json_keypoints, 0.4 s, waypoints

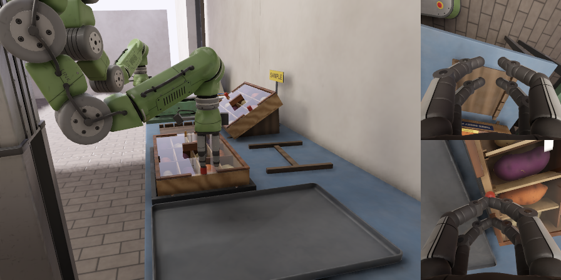R 362 -127 98, 0 1 -100, 36 93 1, 0, tips 19 -7 146, 18 3 144, -18 6 146, -18 -4 146. L 273 540 142, 1 0 -100, -12 99 0, 19, tips 19 17 146, 18 -17 146, -18 -17 146, -18 16 147. Base. Camera 130 -829 398, 30 90 -31, 94 -33 -4
{"right": {"points": [361.5, -127.5, 218.1, 357.9, -136.1, 98.0, 365.1, -117.5, 98.2], "thumb": [18.8, -7.2, 145.8], "index": [18.4, 2.6, 144.2], "middle": [-18.4, 6.4, 145.9], "ring": [-18.4, -3.6, 145.8]}, "left": {"points": [272.4, 540.3, 262.5, 270.8, 559.0, 142.4, 275.4, 520.7, 142.6], "thumb": [18.6, 17.3, 146.5], "index": [18.4, -17.2, 146.4], "middle": [-18.4, -16.8, 146.3], "ring": [-18.4, 16.4, 146.6]}, "base": [0.0, 0.0, 0.000]}

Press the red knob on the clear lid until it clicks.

{"right": {"points": [362.4, -128.6, 217.3, 360.1, -136.7, 97.2, 367.4, -118.1, 97.4], "thumb": [18.8, 0.9, 143.4], "index": [18.4, -5.3, 142.2], "middle": [-18.4, -2.1, 142.5], "ring": [-18.4, 4.8, 142.4]}, "left": {"points": [275.0, 540.5, 262.4, 272.6, 558.4, 142.3, 277.1, 520.9, 142.6], "thumb": [18.6, 17.4, 146.5], "index": [18.4, -18.2, 146.3], "middle": [-18.4, -17.7, 146.2], "ring": [-18.4, 16.7, 146.7]}, "base": [-0.5, 0.2, 0.000]}
